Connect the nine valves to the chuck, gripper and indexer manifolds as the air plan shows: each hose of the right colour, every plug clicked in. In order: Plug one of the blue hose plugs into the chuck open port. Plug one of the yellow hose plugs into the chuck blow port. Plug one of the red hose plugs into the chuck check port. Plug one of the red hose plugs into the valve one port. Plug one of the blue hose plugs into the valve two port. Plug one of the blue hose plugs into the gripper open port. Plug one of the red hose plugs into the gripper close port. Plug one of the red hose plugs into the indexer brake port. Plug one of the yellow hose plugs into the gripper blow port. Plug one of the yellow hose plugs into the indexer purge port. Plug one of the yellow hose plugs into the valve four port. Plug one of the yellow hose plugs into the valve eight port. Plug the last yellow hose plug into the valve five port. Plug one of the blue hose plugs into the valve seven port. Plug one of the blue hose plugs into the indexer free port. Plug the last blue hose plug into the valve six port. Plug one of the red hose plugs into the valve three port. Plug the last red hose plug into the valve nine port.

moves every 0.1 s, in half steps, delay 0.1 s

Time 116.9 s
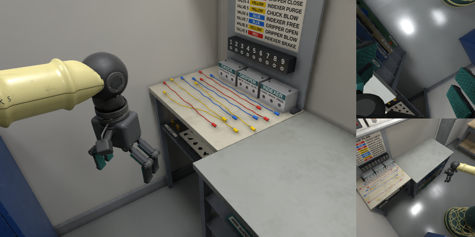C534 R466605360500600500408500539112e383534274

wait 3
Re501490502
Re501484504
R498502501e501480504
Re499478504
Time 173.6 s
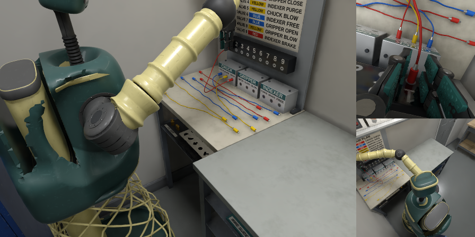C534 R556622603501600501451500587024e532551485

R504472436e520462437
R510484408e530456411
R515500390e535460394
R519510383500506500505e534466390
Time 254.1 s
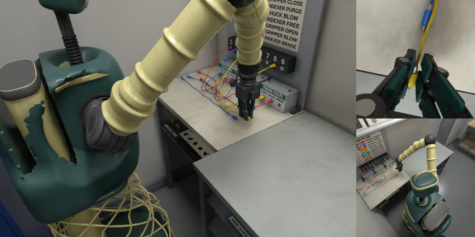C534 R560659491501600500589499545012e532519409

R417438529e452458501
R416448540498488501500e461468508
R420454551498474501500e475482514
R434456568501460502500e496498520
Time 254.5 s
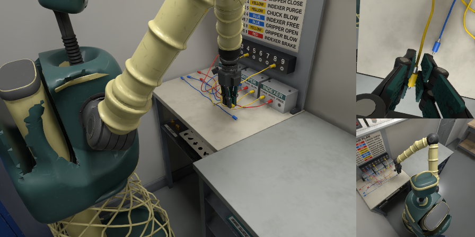C534 R540645499502600499585499553012e520509410

R451460583501448502500e516512529
R478464595499436503500e538528538
R505466601499430503500e551542542
R530470600501428502500e560552542
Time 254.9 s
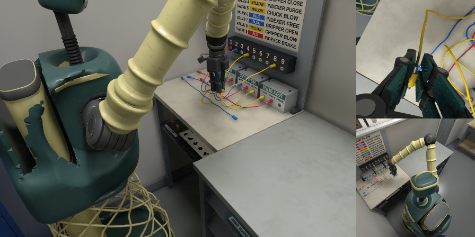C534 R535636518501600499554500584012e526513418

R545474595501424502500e562558541
R558476589500424500500e560562542
R565478584502426499500e556562543
R572480580502428499500e550562545
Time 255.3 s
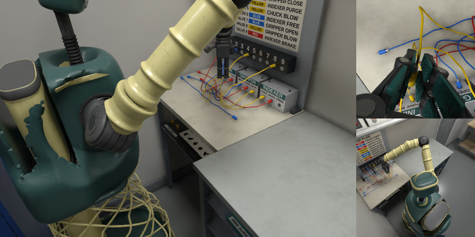C534 R545631535500600499508501600012e535523425

R575482577500432500500e543560549
R578484572500442500500e536558552
R576486566502452499500e527550550
R565490553501468497500e519540544
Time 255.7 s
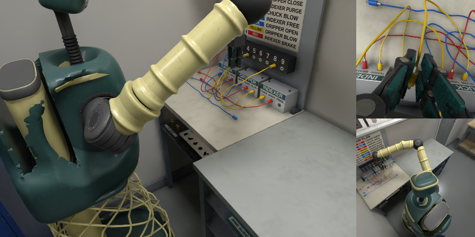C534 R562626553499600499458500591012e546538438

R553494540501484497500
R538498528501494497500
R524500517
R513502506
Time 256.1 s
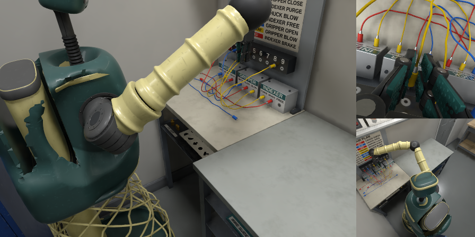C534 R571626559500600500451500587012e548543444

hold
hold
hold
R507500510
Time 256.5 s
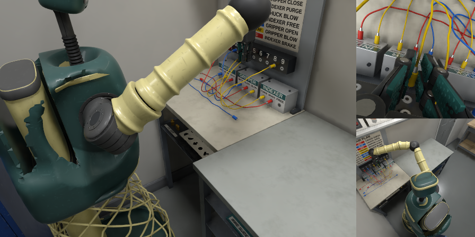C534 R572626559501600500451500587012e548543444

R518502517501500502500
R520502517
R516500512
R513498508
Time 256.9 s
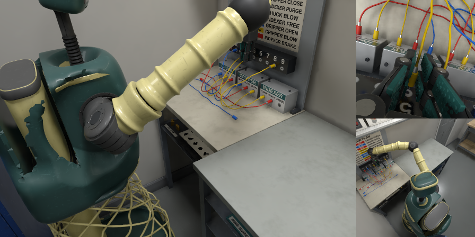C534 R576626562500600500451500587012e548545448

R511500509e505512509
R513502508
R515500508
R516500510
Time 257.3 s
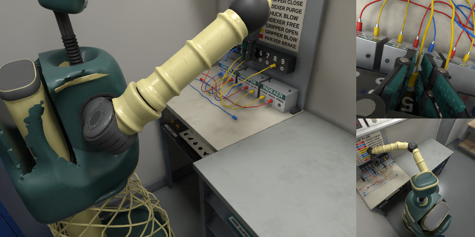C534 R577626563499600500451500587012e549547449

R518500511
hold
hold
R503500503
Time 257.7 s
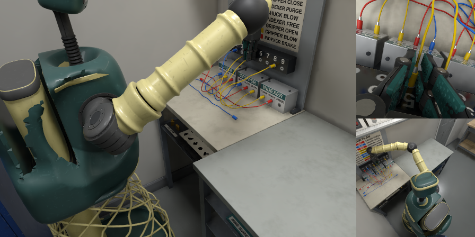C534 R579626564499600499451500587012e549547451

R497498499
R496498499
hold
hold
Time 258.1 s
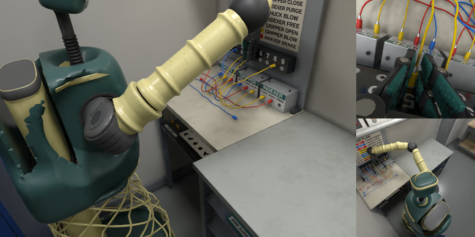C534 R579626564500600500451500587012e548546450

R498498501500500500512
hold
hold
R500500500
hold
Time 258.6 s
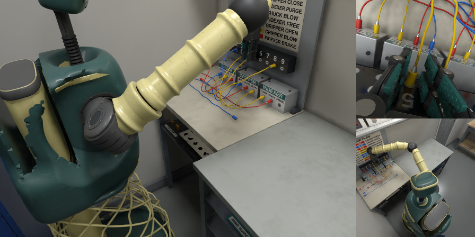C534 R578626564500600500451500587024e548546450

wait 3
R500486500
R498470501500498500500
R485456507500492500500e492488501
R468450512500484500500e490486503
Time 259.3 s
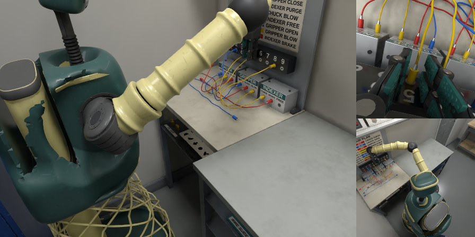C534 R579623564500600500451500587024e548545450

R442452527500470500500e485484513
R417458541500456500500e481484525
R399472553498444501500e481492538
R395486559498436501505e481502546
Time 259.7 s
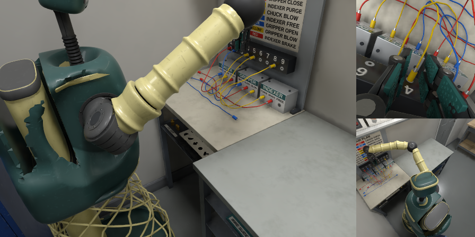C534 R567613570500600501434500575024e545542452

R397506565500430500500e486514553
R401520565500426500512e487522559
R404534569500424500500e490532566
R409544571500424500508e489542571
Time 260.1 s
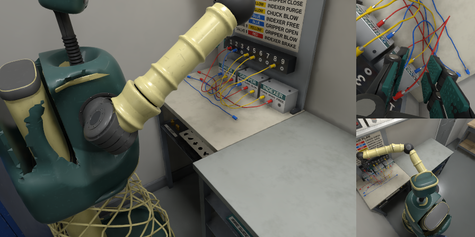C534 R542614585500600500403501525037e540546467

R418554571501424502500e490550573
R424562571501424502507e488554573
R432572568500426500500e486560574
R437580566500432500505e483564573
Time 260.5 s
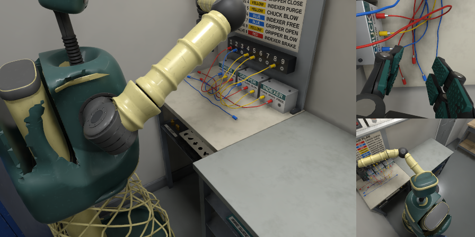C534 R525626600500600499405500468052e537557484

R446588566503438501500e482566569
R453590561503446501500e481568565
R463588554502460499500e480564557
R470580545502476499500e481554546
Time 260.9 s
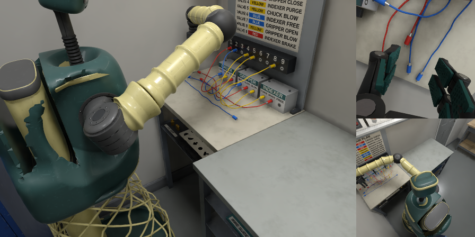C534 R514643612499600499425499433058e534569495

R482562529502490499500e487538531
R492542515e495526516
R499522504
hold
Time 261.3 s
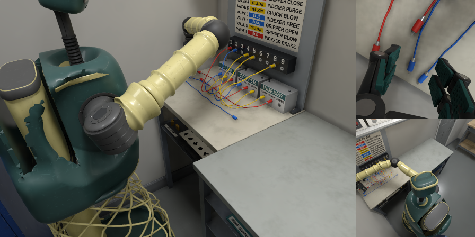C534 R509657619500600500433499425058e530578503

hold
hold
R496516501500500500466
R495532504500498500500
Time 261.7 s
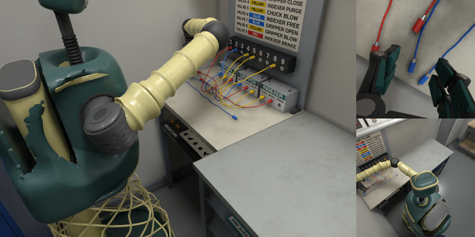C534 R509658619500600500433500426058e530579503

R493544504
R494544506
R494540506e497526511
R496532508e499524509
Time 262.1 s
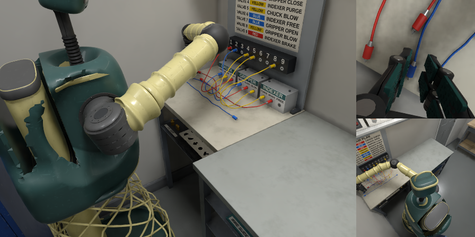C534 R508667621500600500434500425024e530584506

R497526505e499518509
R499522503e499512504
R498518501e499506503
R500510500e501506502
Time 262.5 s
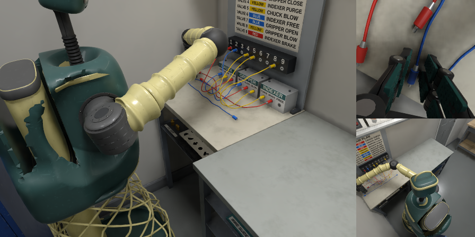C534 R508672622500600500434500425024e529586507

hold
hold
R500502500500500500476
hold
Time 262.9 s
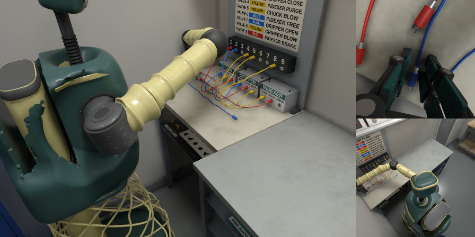C534 R507673622500600500434500425024e529587507

hold
hold
hold
hold
R499490498
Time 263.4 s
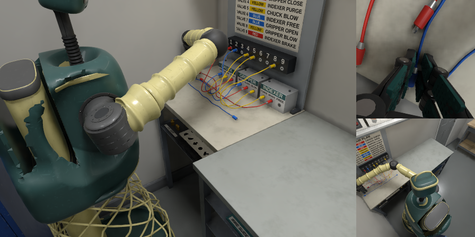C534 R508673622500600500434500425012e529587507

R497476497
R492458488
R483448474e510462478
R472442452e519452462
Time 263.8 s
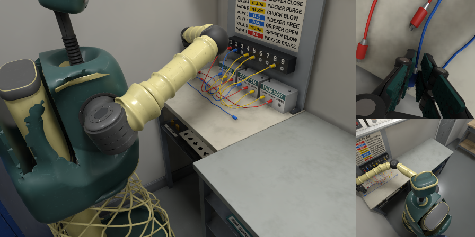C534 R506666619500600500434500425012e530581504

R463444432e526444450
R460446416e529440440
R464450407498500501500e531442433
R473452402e534448428
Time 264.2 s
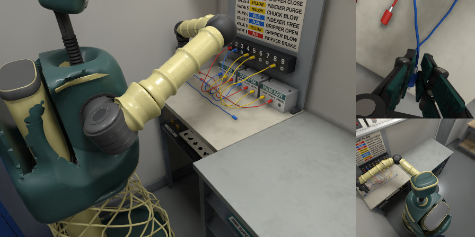C534 R498654602501600501434501425012e537568491

R482454399498502501500e532450424
R494456397498512501500e531450419
R507458397497526503500e529450413
R524460400497538503500e527452407
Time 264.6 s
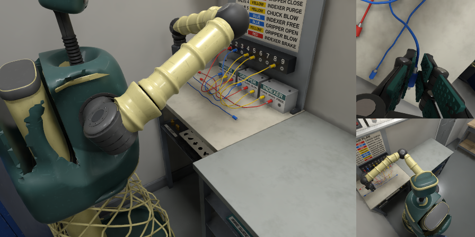C534 R496644580501600501427501432012e543556473

R540462403498548501500e523452402
R555464409498556501500e519454402
R565464416498562501500e514458401
R577468427498566501500e510464406
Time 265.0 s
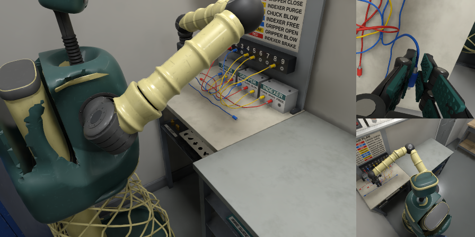C534 R505637563501600501409501460012e547549457

R586472435498568501500e506470414
R593476443498570501500e504474421
R598478452500572500500e501476430
R600478459500570500500e497480440
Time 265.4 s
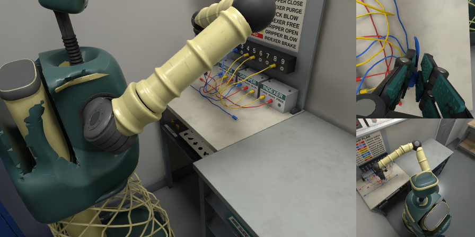C534 R524632549500600500400500510012e549542438

R604480464500568500500e497484451
R606484470499566498500e496488461
R608484476499564498500e498492473
R608486482499560498500e500498481
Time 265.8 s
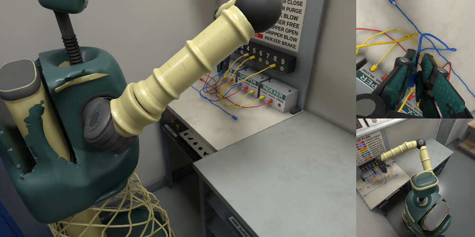C534 R550628541500600500422500562012e549539425

R607488487499554498500e501500491
R606492491499546498500e504504499
R599492495499536498500e506510506
R580496501499522498500
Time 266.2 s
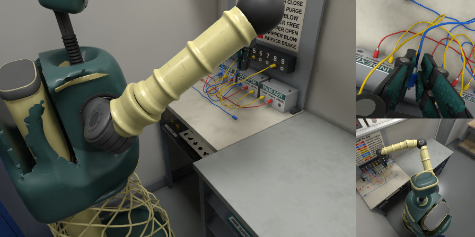C534 R570626539500600500446500584012e549539424

R560498504
R539500504
R525500505
R512500505
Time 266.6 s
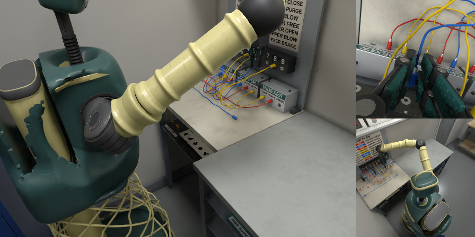C534 R583625539500600500451500587012e551542427

hold
hold
hold
R505502509503500501500
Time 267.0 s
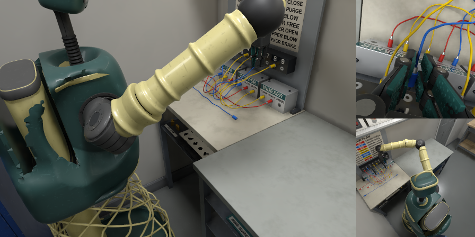C534 R583625540501600500451501587012e551542427

R512506517
R516506516
R516502512e506512513
R513498508e505510509
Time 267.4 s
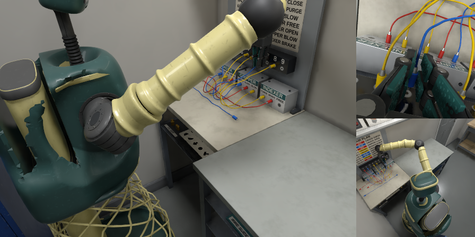C534 R586626543500600500451499587012e552544430

R513500506e503508510
R511500507e503506510
R514498510
R516498512
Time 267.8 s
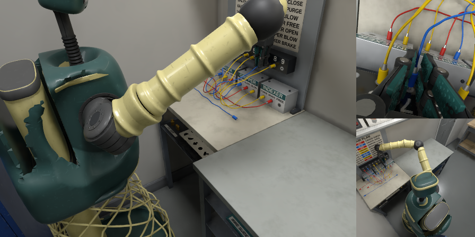C534 R588626544499600500451500587012e553546432

R516498512
hold
hold
R503500501
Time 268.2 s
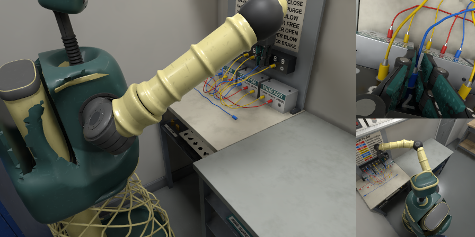C534 R589626544499600500451500587012e553546433

R497500499
hold
hold
R498498501500500500512
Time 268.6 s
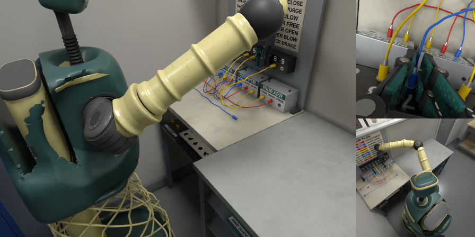C534 R589626544500600501451499587012e553546432

hold
R500500500
hold
R501500502
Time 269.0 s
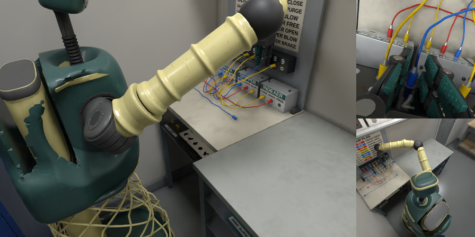C534 R589626544500600501451499587024e552546432

hold
hold
hold
R499486498
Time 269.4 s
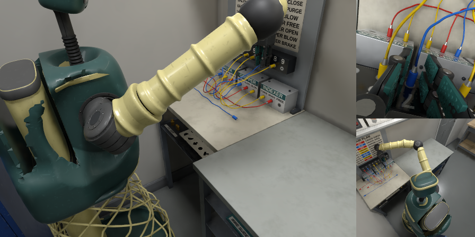C534 R589626545500600501451499587024e552546432

R496470499
R485454505500492500500e492488496
R468448512500482500500e491486499
R440448523500466500500e487482504
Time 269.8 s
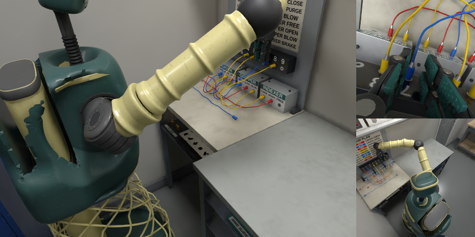C534 R586618545500600501446499584024e551543431

R412450534500448500500e485480513
R397458546500436500500e486486523
R393470551500428500500e489492531
R392486556498422501500e492502540
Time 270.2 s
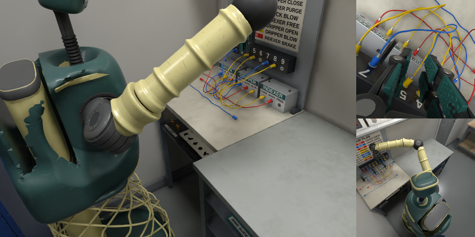C534 R566609554500600501414499551024e548540436

R392496558498418501506e494508548
R394506561500418500500e497516556
R397516565500420500511e497522562
R402530567500426500500e495528571
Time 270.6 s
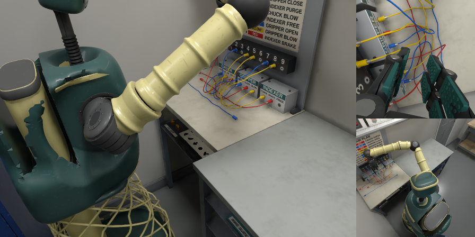C534 R543610567500600500400500493036e546542448

R405538570500434500506e492530574
R409548571501448502500e489532577
R415556569501462502506e483530579
R423564569500480500500e480532580
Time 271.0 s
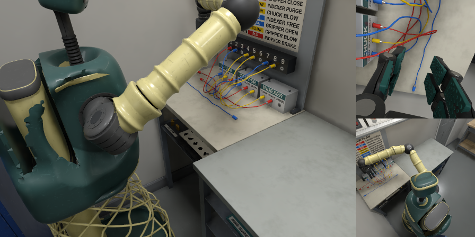C534 R523619583500600500411500454049e543549465

R428570571502494499506e476534581
R435576571e472536583
R439580570e469540581
R445584570500502500503e468548582
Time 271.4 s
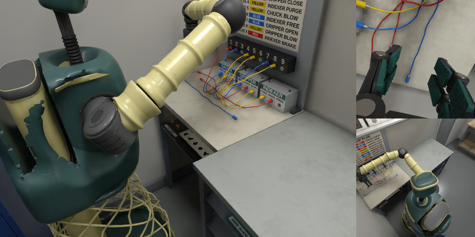C534 R508636598500600500413500451055e537557483

R451584570
R458580566
R466570557
R476550541e480538542
